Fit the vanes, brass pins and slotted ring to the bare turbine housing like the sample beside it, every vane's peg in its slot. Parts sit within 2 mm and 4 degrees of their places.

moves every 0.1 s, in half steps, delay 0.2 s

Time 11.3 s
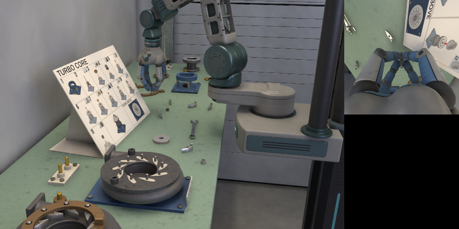C522 R481616616499600501440499580015t500484657i516500657m500517657r483500657e530514582

R486500365499416499500
R488500364500414500500
R488500364500410500500
R488500364499408499500
R488500364499408499500
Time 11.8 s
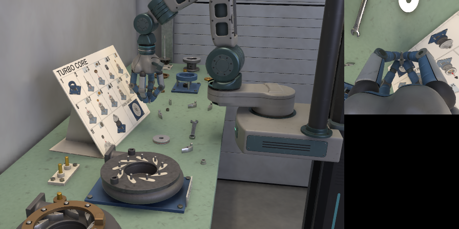C522 R478616580499600501401499516015t500484657i516500657m500517657r483500657e537512565

R488500367497408500500
R489498365497408500500
R489498365500408500500
R486500365500408500500
R486500365499410501500
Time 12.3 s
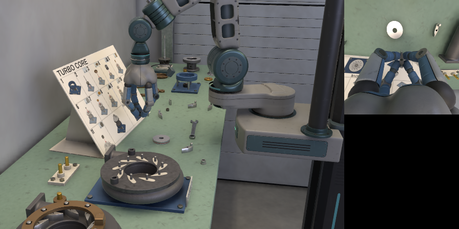C522 R475616541500600500429500430015t500484657i516500657m500517657r483500657e535512554

R486500365499414501500
R489498365500418500500
R488498364500422500500
R488500364497426500500
R489500365497430500500
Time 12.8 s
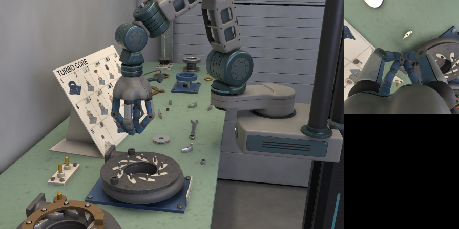C522 R473616509500600501492501400015t500484657i516500657m500517657r483500657e528515542

R488500367499436501500
R488500370499444501500
R489500382499454501500
R491506414499470501500
R495512446499484501500
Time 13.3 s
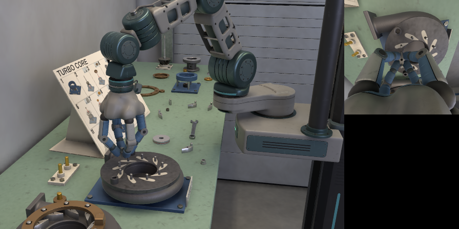C522 R470616474500600500549500413015t500484657i516500657m500517657r483500657e520523522

R498510477499494501500
hold
hold
R499500501
hold
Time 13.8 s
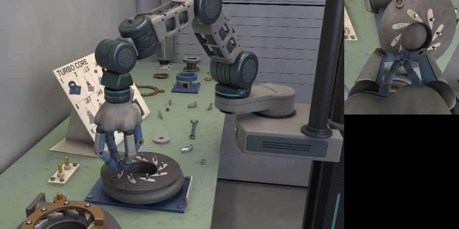C522 R470618463500600500558500419015t500484657i516500657m500517657r483500657e517529512

hold
hold
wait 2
R499504504
R497508506500498500500t500508496i486501493r515501492
R499510504
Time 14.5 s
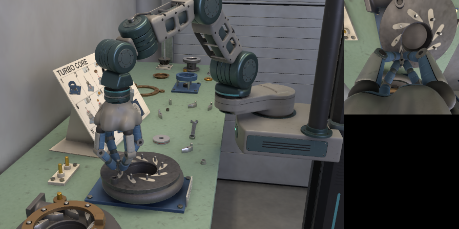C522 R469618463500600500558500419015t500484657i516500657m500517657r483500657e517529512

R501510501
R501512501
R500516500
R500516500
R500514500
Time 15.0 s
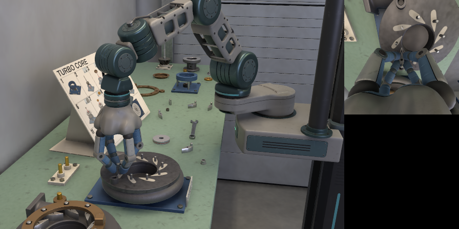C522 R469621464500600500559500419015t500484657i516500657m500517657r483500657e516529512

R500508500
hold
hold
Rt500504499i493500497m500493497r508500497
Rt500501500i501500500m500500499r501500500
Rt500498500i502500500m500502500r498500500
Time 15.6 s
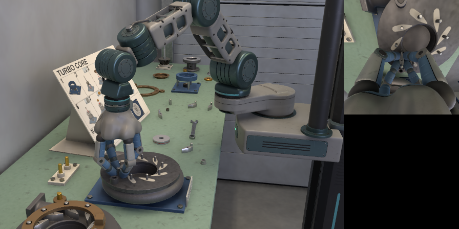C522 R469623464500600500559500419015t500484657i516500657m500517657r483500657e516530512

Rt500496500i503500500m500503500r496500500
hold
hold
Rm500501500
Rr499500500
R499484501t500500499
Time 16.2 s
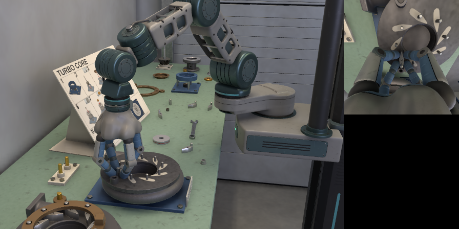C522 R469623464500600500559500419022t500479657i520500657m500521657r479500657e516530512

R499456501
R501446524500512500500t500499500i501500500m500501500
R503464564500530500500i502500500r499500500
R503484603500550500500e523458564
R505496626499564499500t500499501m500501500e529456573
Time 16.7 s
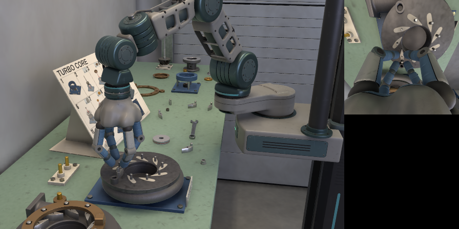C522 R469615470499600500550500414024t500479657i521500657m500522657r478500657e518525517

R514500632499572499500e531462575
R515500633501578499500e533468577
R515498636501584499500e534474573
R516500635501588499500
R519500632501592499500
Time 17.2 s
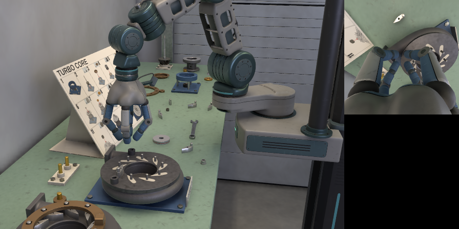C522 R471614500499600499494499400026t500478658i522500657m500522657r478500657e525517534

R519500632501594499500
R521500633500596497500
R521500633500598497500
R521500633501600499500
R522500632501600499500
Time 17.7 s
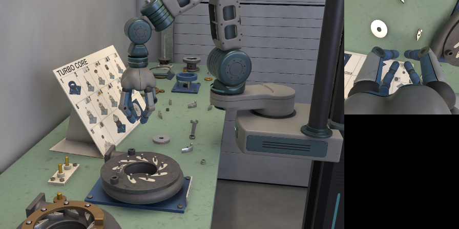C522 R476614539500600499415499447026t500478658i522500657m500522657r478500657e537512552

R522500632500600500500
R519500632500600500500
R519500632501600499500
R519500632501600499500
R518500633501598499500
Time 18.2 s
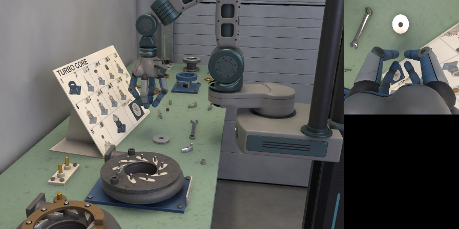C522 R481615571499600499404500527026t500478658i522500657m500522657r478500657e542512559

R516500635500594500500
R512500633500592500500
R509500633501590499500
R504500633501586499500
R495500633501582501500
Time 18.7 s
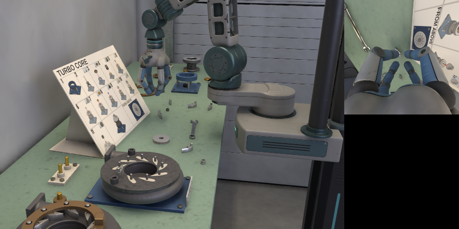C522 R485614606500600499460501592026t500478658i522500657m500522657r478500657e537512570

R480500631501578501500
R459502624501574499500
R429508599501568499500
R399514562501562501500
R386530524501556501500
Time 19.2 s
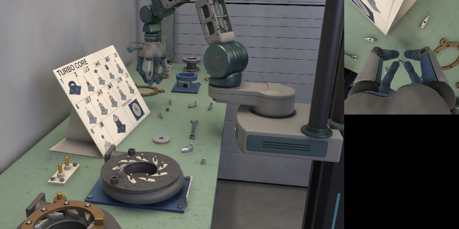C522 R479615640501600499531501595026t500478658i522500657m500522657r478500657e526518592

R391550491501548501500
R418562479501536501500
R455560482503522503500
R483544488503510503500
R496522493
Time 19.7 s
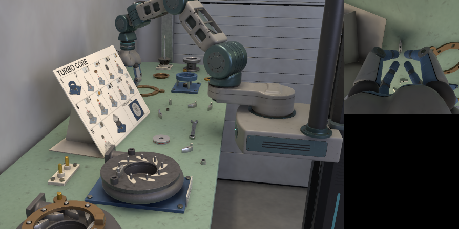C522 R455626644501600499569500573026t500478658i522500657m500522657r478500657e507533602

hold
R499500499500500500500
hold
hold
hold
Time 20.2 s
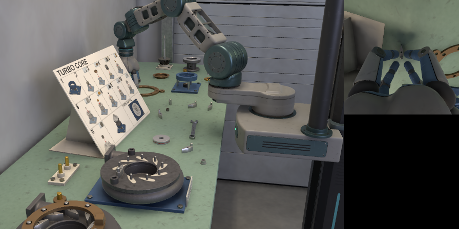C522 R454630643500600500571500571026t500478658i522500657m500522657r478500657e505535602

R500512500t500497500i503500500m500503500r497500500
R499524499
R499532499
R499532499
R500526500
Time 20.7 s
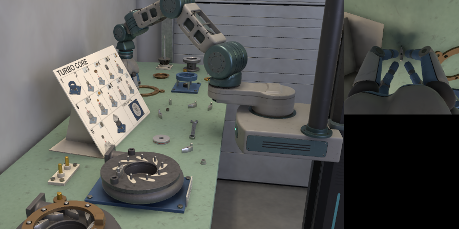C522 R453634643500600500571500571031t500475658i525500657m500525657r475500657e504537603

R500518500
R500508500
hold
hold
R500500500t500505500i495500500m500496500r504500500
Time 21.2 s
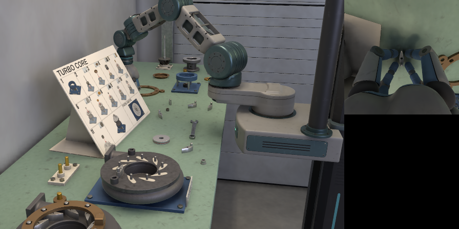C522 R453639642500600500571500571032t500475658i525500657m500525657r475500657e503539604

hold
Rt500506500i495500500m500496500r504500500
Rt500506500i495500500m500496500r505500500
Rt500506500i495500500m500496500
Rt500503500i495500500m500496500r505500500
Rt500500499i501500500m500501500r505500500
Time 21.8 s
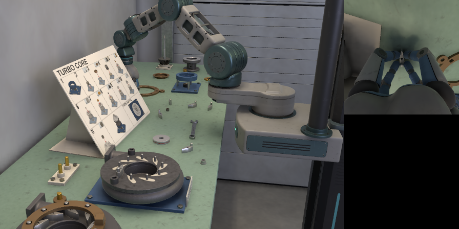C522 R453639642500600500571500571019t500482658i519500658m500520657r480500657e503539604

Rt500505498i495500497m500496498r504500498
Rt500509496i489500494m500490495r508500495
Rt500512494i483500491m500484492r513500492
R500494500m500484492
R500472500500498500500
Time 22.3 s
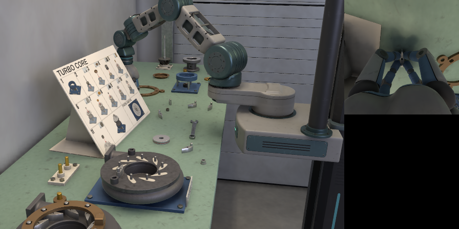C522 R453639642500600500571500571016t500485658i518500657m500519657r483500657e503539604

R504446501500494500500t500510495
R527420510500480500500
R555408516500466500500
R589420514500454500500
R612444497500444500500
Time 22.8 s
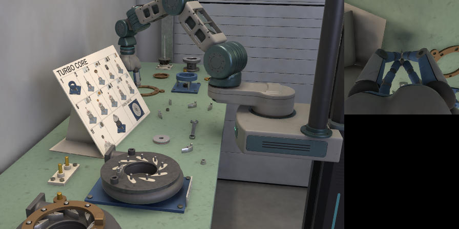C522 R459624644500600500560500580015t500485657i517500657m500518657r484500656e510530601

R611468459500438500500
R593482418499432499500
R563492384500426497500
R539498368500422497500
R521500360500418497500
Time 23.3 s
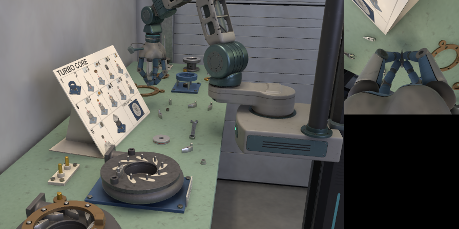C522 R483615631499600500507500600015t500485657i517500657m500518657r484500656e529515586

R509500360499416499500
R499500361499414499500
R494502361499412499500
R488500361500408497500
R485500361499408499500m501485492e518500449
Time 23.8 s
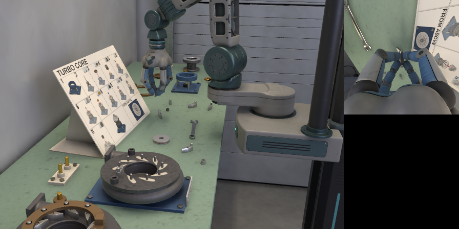C522 R486615599499600500442499582014t500485657i517500657m500518657r484500656e539512569

R482500361499408499500m501485492e509500458
R481500363500410500500m501485492
R478498365500410500500m502485493
R475498365499410499500m502485493
R474500364499412499500m502485492
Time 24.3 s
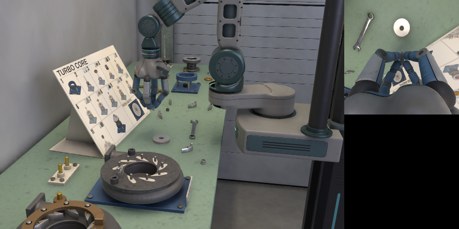C522 R482615562500600501401499512014t500485657i517500657m500518657r484500656e544512557

R475500365499414501500m502485492
R475500365499418501500m502485492
R475500365497422500500m502485492
R472500365497424500500m502485492
R472498365499428501500m502485492
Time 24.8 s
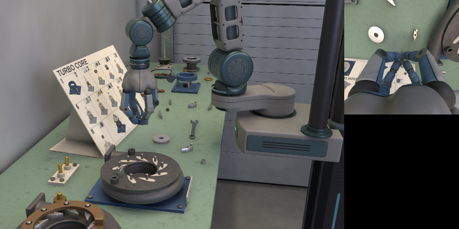C522 R476615526500600501422500438014t500485657i517500657m500518657r484500656e536513547

R474498367499434501500m502485492
R474500367499440501500m502485492
R474500372499448501500m502485492
R478500382499456501500m502485492
R484508412499470501500m502485492
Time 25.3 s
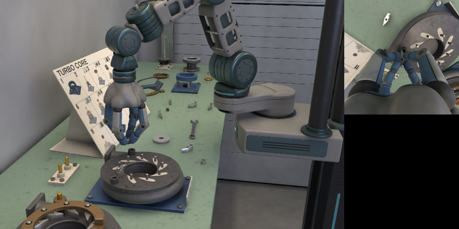C522 R470615491500600500473500404014t500485657i517500657m500518657r484500656e524518530

R490514446499484501500m502485492
R495510477499494501500m502485492
Rm502485492
Rm502485492r511500494
Rm503485492
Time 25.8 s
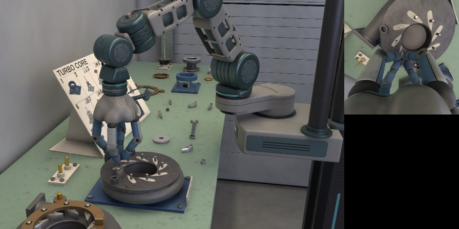C522 R467617473500600500492500400014t500485657i517500657m500518657r484500656e518525517

Rm503485492
Rm503485492
Rm503485492
Rm503485492
Rm503485492
R499502501m503485492
R500508506500498500500m503485492
R500510506m503485492
R500510503m503485492
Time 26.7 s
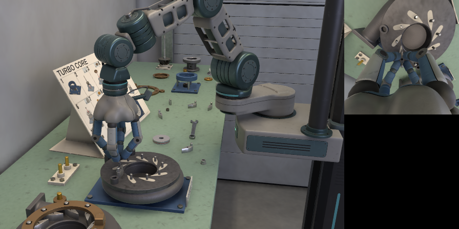C522 R467617474500600500492500400014t500485657i517500657m500518657r484500656e518525517

R500512500m503485492
R500514500m503485492
R500514500t501509496m503485493r511500495
R500514500m503485492
R500512500t501510495m503485492
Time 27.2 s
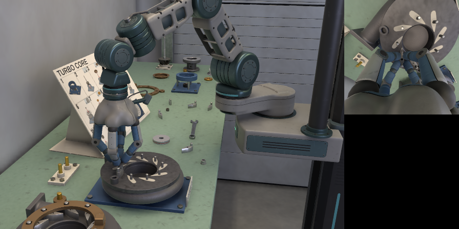C522 R467620474500600500493500400014t500485657i517500657m500518657r484500656e517526517

Rt501510495m503485492
Rt501510495m503485492
Rt501510495m503485492
Rt501510495m503485492
Rt501510495m503485492
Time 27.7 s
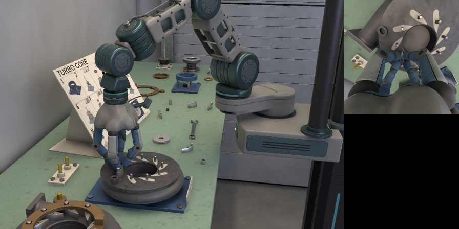C522 R467622474500600500493500400014t500485657i517500657m500518657r484500657e517526517

Rt501510495m503485492
Rt501507497i488500495m502489495r508500496
Rt500502499i496500498m501496498r503500499
Rt500499500i501500500m500501500r499500500
Rt500497500i503500500m500503500r497500500
Rt500496500i504500500m500504500r496500500
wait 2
Rt500497500
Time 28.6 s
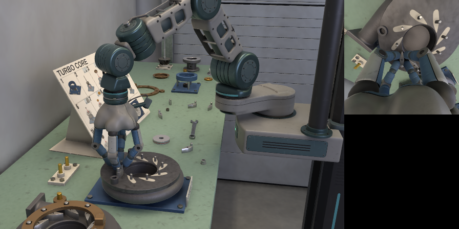C522 R467622474500600500493500400021t500482658i520500657m500521657r481500657e517526517

R500496500
R501470501
R503446509500502500500m500499500
R508452543500510500500
R513474585500522500500r499500500
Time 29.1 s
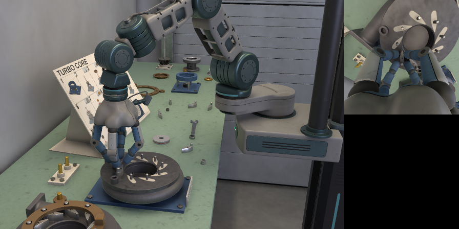C522 R467617475500600500493500400026t500478658i522500657m500523657r479500657e518525518

R519492618500532500500
R523498630500540500500e543464573
R525500632500548500500i501500500
R525500632501554501500
R525500635503558500500
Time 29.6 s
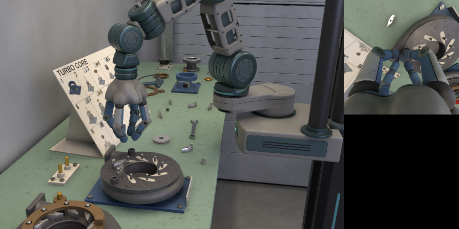C522 R472614504499600499463499407026t500478658i522500657m500522657r478500657e528515536

R525500635501560499500
R523500633500562500500
R523500633500564500500
R523500633500564500500
R525500632500564500500
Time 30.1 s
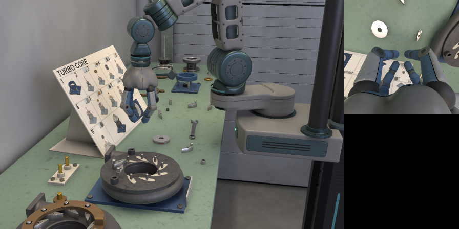C522 R478614539498600500419498441026t500478658i523500657m500522657r478500657e540512552

R523500633501564501500
R523500633501564501500
R523500633500562500500
R525502632499558501500
R525508632499552501500
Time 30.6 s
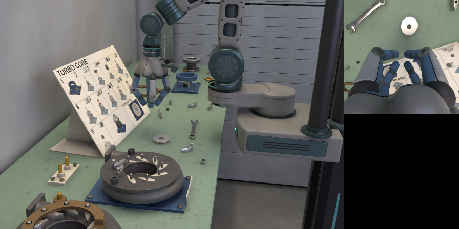C522 R483614574497600501400497496026t500478658i523500657m500522657r478500657e547512562

R524520628500548500500
R518544613501542501500
R516564591501536501500
R510568554501524501500
R504558521501512501500
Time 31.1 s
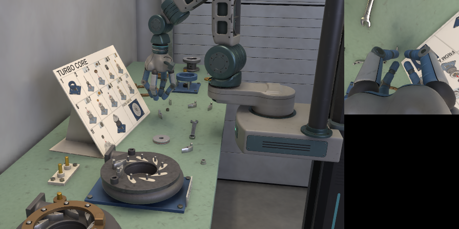C522 R488620603496600501406496534026t500478658i523500657m500522657r478500657e542512572

R500534503501504501500
R500512497
hold
hold
hold
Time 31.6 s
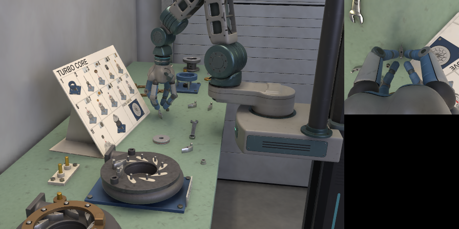C522 R489630608496600502410495543026t500478658i523500657m500522657r478500657e534513580

hold
R500512500t500497500i503500500m500503500r497500500
R499524499
R499532499
R501532499500502500500
R501526499
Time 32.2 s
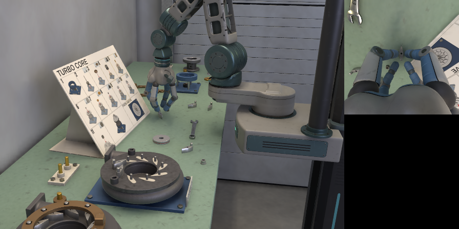C522 R489634608496600502410495543030t500475658i525500657m500524657r476500657e531514582

R500518500500500500500
hold
R500502500
hold
hold
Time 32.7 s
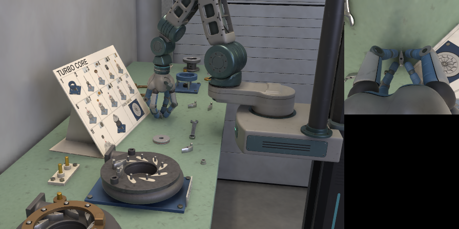C522 R489639608496600502410495543031t500475658i526500657m500525657r475500657e528515584

Rt500505500i495500500m500496500r504500500
hold
Rt500505500i495500500r504500500
Rt500505500i495500500m500496500r504500500
Rt500505500i495500500m500496500r504500500
Rt500506500i495500500m500496500r504500500
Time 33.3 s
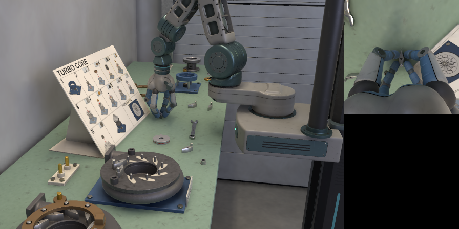C522 R489639608496600502410495543022t500480658i521500657m500521657r479500657e528515584

Rt500501499i499500499m500501500r501500500
Rt500504497i494500496m500494497r505500497
Rt500508495i488500493m500488494r511500494
Rt500510495i485500492m500485492r514500492
R500486500m500486493r513500493
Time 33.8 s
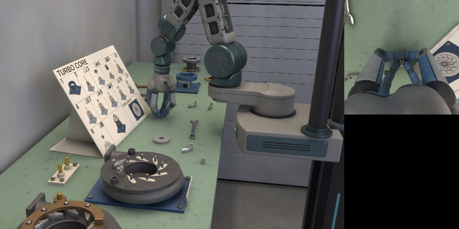C522 R489639608496600502410495543016t500484657i518500657m500519657r482500657e528515584

R500460500r512500494
R499430484500494500500
R494410459500484500500
R488412425500476500500
R483434394499470499500
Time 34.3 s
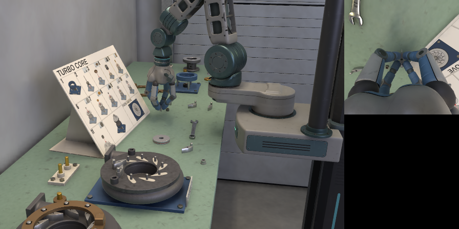C522 R489628606495600502409495540014t500484657i517500656m500518656r483500656e534513579

R479458372500466497500e534500434
R478476365500462497500e518500444
R478488362499460499500
R479496364499458499500
R478500362499456499500
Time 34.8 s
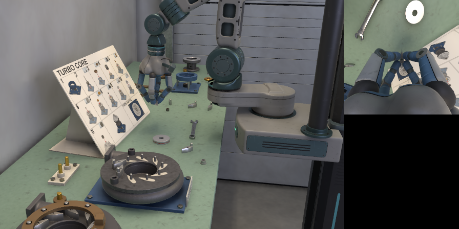C522 R484615572496600501400496508014t500484657i517500656m500518656r483500656e547512560

R478500362500454500500
R478498362499454501500
R479500364499456501500
R479500364497456500500
R478500365497458500500
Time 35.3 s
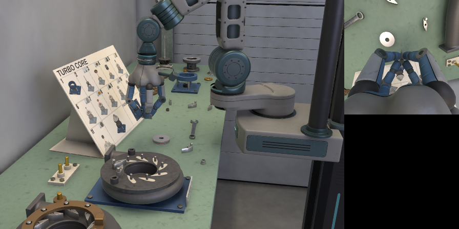C522 R479615539497600499404496471014t500484657i517500656m500518656r483500656e543512552

R478498365499460501500
R478500362499464501500
R478500365499468501500
R479500372499472501500
R483504394499478501500
